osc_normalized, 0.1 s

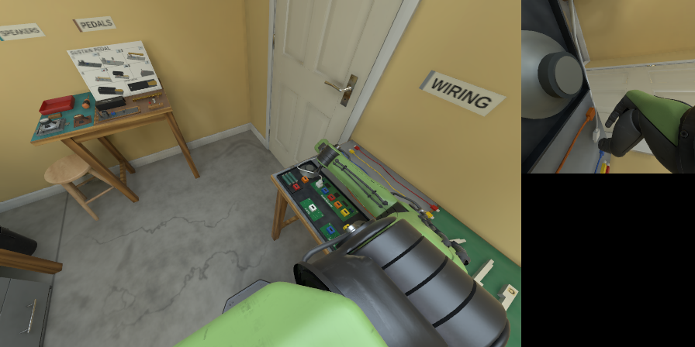R 475 -601 38, -4 -74 -67, 100 -7 1, 15, tips 15 26 124, 15 68 126, 7 43 74, -10 40 66. Base. Head -29 52. Camera 116 -37 627, 55 -30 -78, -48 -88 0

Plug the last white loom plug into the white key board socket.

[0.022, -0.027, 0.008, 0.051, -0.016, -0.127, 0.70, 0.000, 0.000, 0.000, 0.000, 0.000, 0.000, 0.000, 0.000, 0.000, 0.000, 0.000, 0.000, 0.000, 0.000, 0.000, 0.000, 0.000]
